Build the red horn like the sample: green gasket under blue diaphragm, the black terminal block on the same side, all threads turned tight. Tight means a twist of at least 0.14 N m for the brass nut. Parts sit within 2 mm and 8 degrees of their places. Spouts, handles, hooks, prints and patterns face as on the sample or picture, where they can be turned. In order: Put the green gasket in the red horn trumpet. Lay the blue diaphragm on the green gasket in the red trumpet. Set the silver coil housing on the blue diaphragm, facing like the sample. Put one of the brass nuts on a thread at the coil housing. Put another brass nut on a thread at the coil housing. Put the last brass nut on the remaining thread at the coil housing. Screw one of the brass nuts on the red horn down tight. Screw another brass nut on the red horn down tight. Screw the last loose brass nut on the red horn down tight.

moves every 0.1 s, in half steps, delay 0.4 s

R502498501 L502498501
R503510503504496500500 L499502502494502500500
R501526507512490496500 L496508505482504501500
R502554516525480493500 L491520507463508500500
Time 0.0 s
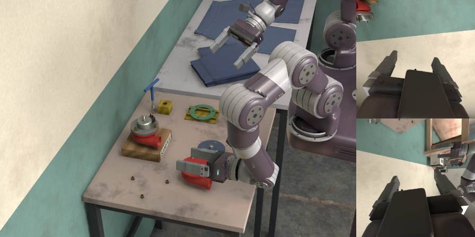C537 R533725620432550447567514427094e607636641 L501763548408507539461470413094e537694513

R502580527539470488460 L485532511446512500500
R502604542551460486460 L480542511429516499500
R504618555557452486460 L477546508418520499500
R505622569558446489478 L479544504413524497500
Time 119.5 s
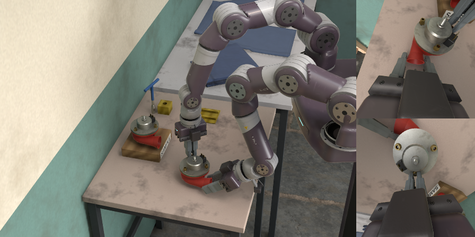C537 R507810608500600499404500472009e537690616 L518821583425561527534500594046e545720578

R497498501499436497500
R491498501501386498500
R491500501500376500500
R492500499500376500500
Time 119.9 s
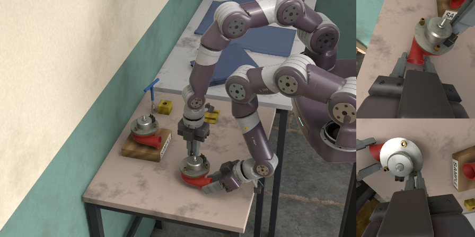C537 R509810608499600500415499553011e538689615 L518821582425561527534500594046e545720578

R493498497500376500500
R492498493499376502500
R495498491499392502487
R501498498502474501500
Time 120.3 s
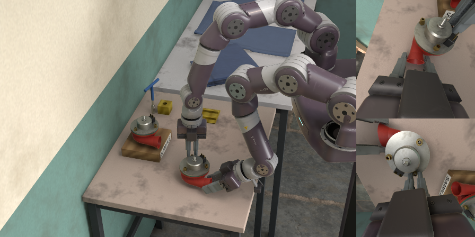C537 R507810608500600499400500493013e538690616 L518821582425561527534500594046e545720578

R505498504500564500500
R509498506500614500500
R511498504500624500500
R512498503500626500500
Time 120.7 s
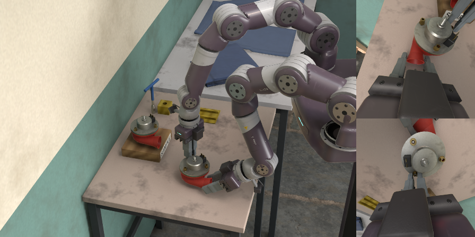C537 R506810607501600499440500420009e537691615 L518821582425561527534500594046e545720578

R513498501501624498500
R513498499501624498500
R512498496499608497510
R505498498499524497504
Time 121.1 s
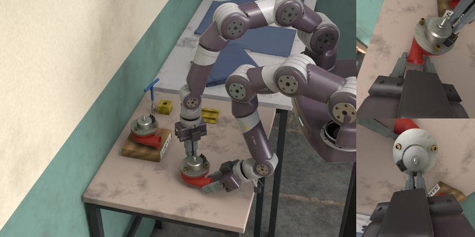C537 R507810608500600499404499471009e538690616 L518821582425561527534500594046e545720578

R497496501501434498500
R492498503500386500500
R491498501500376500500
R490498498500376500500
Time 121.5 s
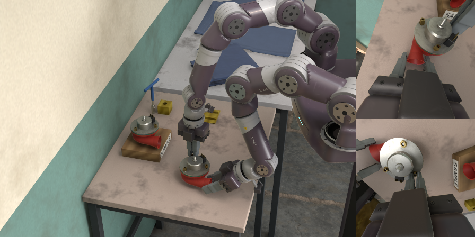C537 R509810608499600500415499553015e538689615 L518821582425561527534500594046e545720578

R491498494502378501500
R494498493502376501500
R495498491500384500500
R498498495500424500500
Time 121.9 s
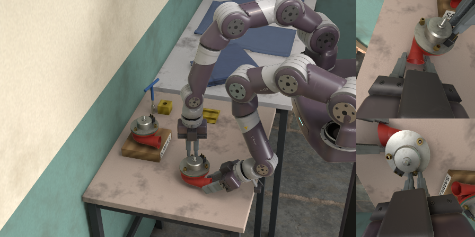C537 R508810608500600499400500492013e538690616 L518821582425561527534500594046e545720578

R501500498500470500500
hold
hold
R504498501500550500487
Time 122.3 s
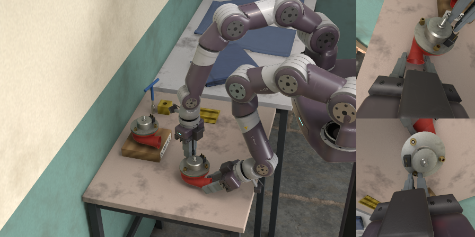C537 R506810607501600500441500419013e537691615 L518821582425561527534500594046e545720578

R507498505500600500500
R511498504500622500500
R512498503500624500500
R513498501500624500500
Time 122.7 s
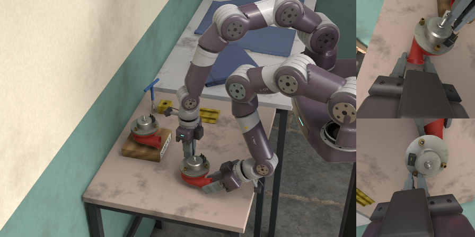C537 R506810607501600500452500412013e537691615 L518821582425561527534500594046e545720578

R513498499500618500500
R510498497500590500500
R508498497498562499500
R500498500500476500500 L503498499500500500500
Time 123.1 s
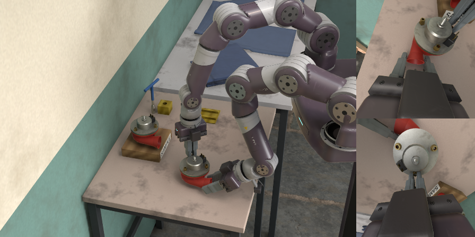C537 R507810608500600499404500471008e538690616 L518821582425561527534500594046e545720578

hold
hold
hold
hold
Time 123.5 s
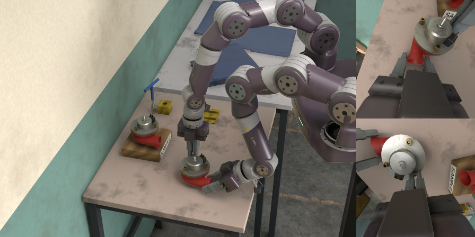C537 R509810608499600500407499536008e538689615 L518821582425561527534500594046e545720577

R504498500500512500500
R506500500501524498500
R504500500503522499500
hold
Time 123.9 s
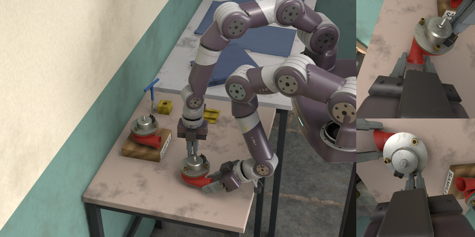C537 R508810608499600499402499517008e538689615 L518821582425561527534500594046e545720578

hold
hold
R504500500500500500510
R504498500500500500507
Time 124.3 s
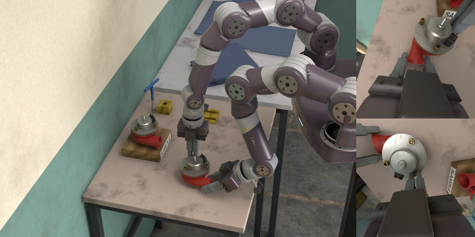C537 R508810608500600500404500528008e538689615 L518821582426561528535500594046e545720577

hold
R500498500
hold
hold
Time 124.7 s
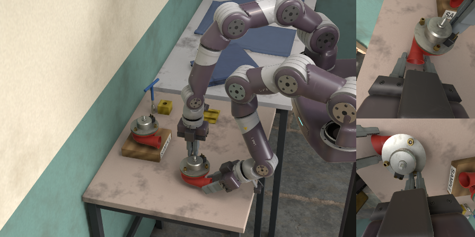C537 R509810608500600500404500528014e538689615 L518821582425561527535500594046e545720577

hold
R503480499
R501458496500502500519
R497424490500504500500
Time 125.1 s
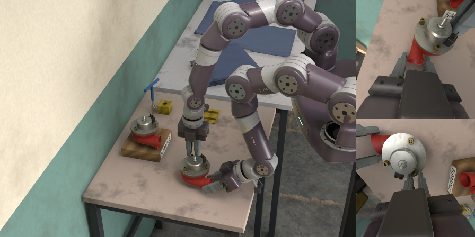C537 R509810608500600500404500528015e538689615 L518821582425561527534500594046e545720578

R496402479500508500500
R482404448500520500500
R472430420501534498500
R469488412501536498500
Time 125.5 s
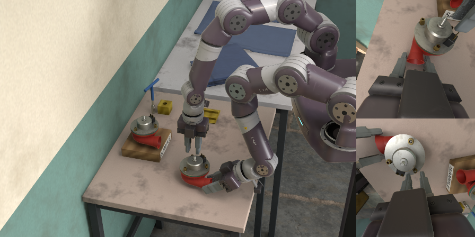C537 R509805608500600500404500529034e539686615 L518821582425561527534500594046e545720578

R472542420499532497500
R482560448498522499500
R492546473499512502500
R500524489499504502500
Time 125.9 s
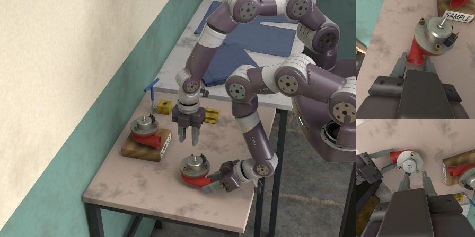C537 R504788596499600500411499545034e544675611 L518821582425561527534500594046e545720578

hold
R503500499
hold
hold
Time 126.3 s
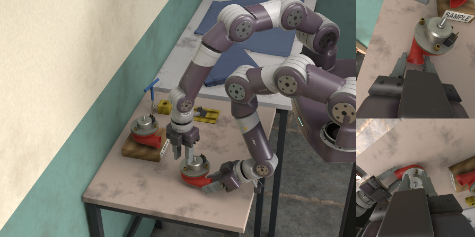C537 R500798587500600501418500557034e541686604 L518821582425561527534500594046e545720578

R502504501500492500481
R502512501500478500500
R504522500499460502500
R505530498499444502500
R505534498500438500500
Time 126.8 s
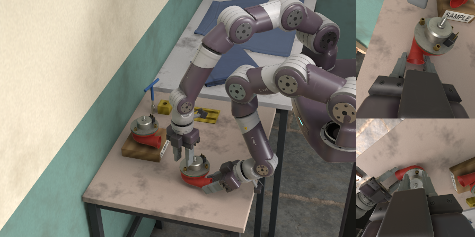C537 R501799587500600500418500557034e541687603 L518821582425561527534500594046e545720578

R505532498500442500500
R504524500500458500500
R504514500499480502485
R497504501499536502500
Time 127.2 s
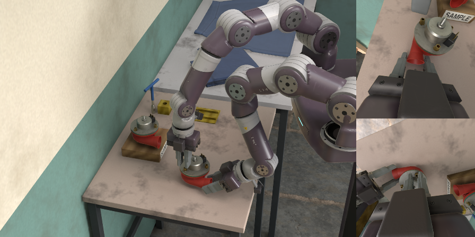C537 R501804587500600500406500534015e540690603 L518821582425561527534500594046e545720578

R495500502500590500500
R492500503500618500500
R493500506500624500500
R494500509500624500500
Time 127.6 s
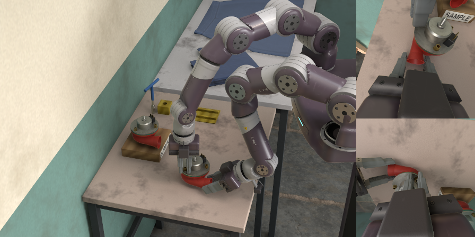C537 R501809586500600500400500504015e539695603 L518821582425561527534500594046e545720578

R498500510500624500500
R501500509500624500500
R503500508500608500510
R504500501498526499504
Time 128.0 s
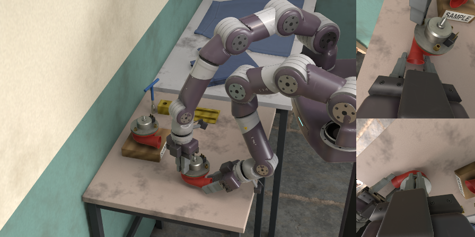C537 R500809587500600500428500570009e538695603 L518821582425561527534500594046e545720578

R503498493498436499500
R503498488500386500500
R506498490500376500500
R507498492500376500500
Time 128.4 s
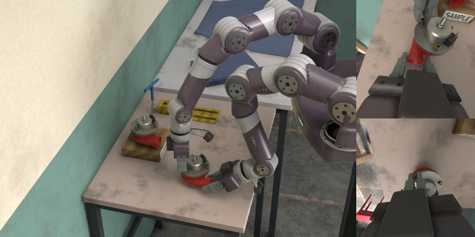C537 R499809589500600501506499600019e538696604 L518821582425561527534500594046e545720578

R509498493500378500500
R511498494500378500500
R512498496499392502487
R504498500499474502500
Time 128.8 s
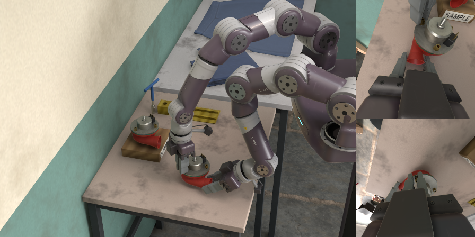C537 R499809588500600500445500584013e538696604 L518821582425561527534500594046e545720578

R496498500500564500500
R492498503500614500500
R493498506500624500500
R494498509500624500500
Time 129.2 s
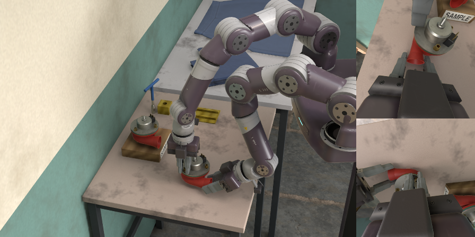C537 R501809587500600499401500515010e539695603 L518821582425561527534500594046e545720578

R496498509500624500500
R500498511500624500500
R501498509500608500510
R502498501501526498504
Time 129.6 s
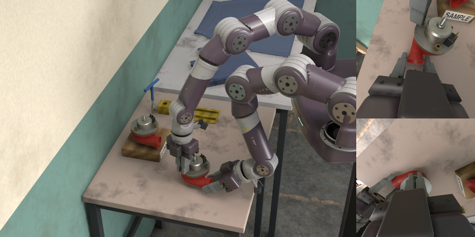C537 R500809587500600499429500570009e538696603 L518821582425561527534500594046e545720578

R503498493501434498500
R504498489500386500500
R506498490500378500500
R508498490500378500500
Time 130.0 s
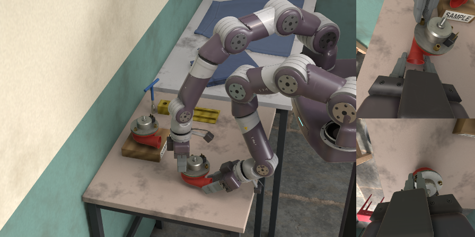C537 R499809589499600500506500600019e538695604 L518821582425561527534500594046e545720578

R510498491500376500500
R513498494500376500500
R512498498500392500487
R504498500499474502500
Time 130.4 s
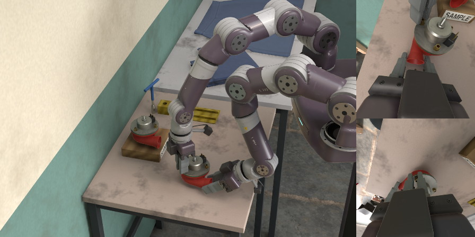C537 R499809588500600500446500584013e538696604 L518821582425561527534500594046e545720578

R496498500499566502500
R492498503500614500500
R491498505500622500500
R494498509500624500500
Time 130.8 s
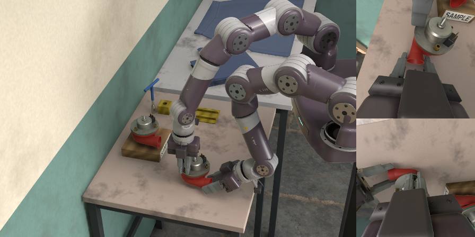C537 R501809587500600500401501515009e539695603 L518821582425561527534500594046e545720578

R496498509500624500500
R498498510500624500500
R501498509500608500510
R502498501500526500505
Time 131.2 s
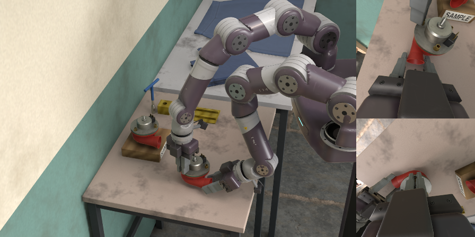C537 R500809587500600500429500570008e538696603 L518821582425561527534500594046e545720578

R503498493500434500500
R504498489500386500500
R506498490500376500500
R509498493502376501500
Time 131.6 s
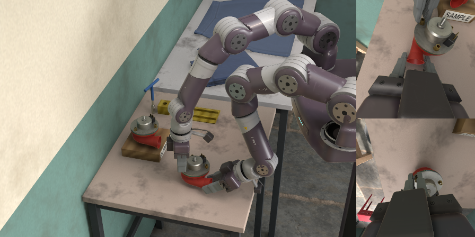C537 R499809589499600500506500600018e538696604 L518821582425561527534500594046e545720578

R511498494502376501500
R511498494500376500500
R510498496500394500487
R504498500500476500500
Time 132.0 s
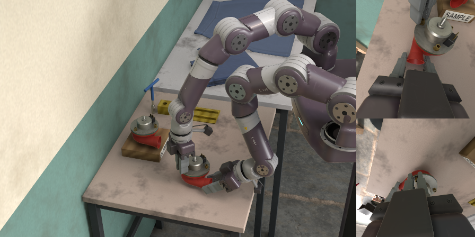C537 R499809588500600499446500584013e538696604 L518821582425561527534500594046e545720578

R495498502500566500500
R492498503500614500500
R493498506500622500500
R494498509500624500500
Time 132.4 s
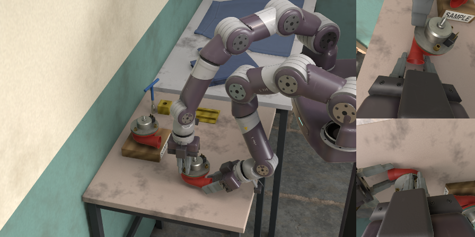C537 R501809586500600499401500514009e539695603 L518821582425561527534500594046e545720578

R496498509500622500500
R500498511500624500500
R501498509500608500510
R502498501501524498505
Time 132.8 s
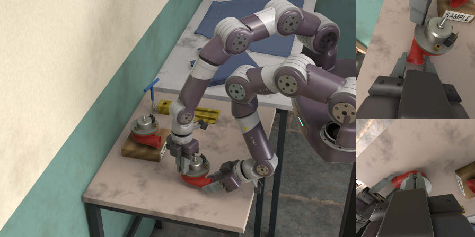C537 R500809587500600500429500570009e538696603 L518821582425561527534500594046e545720578

R503498493501436498500
R504498489500386500500
R506498490500378500500
R510498491500376500500
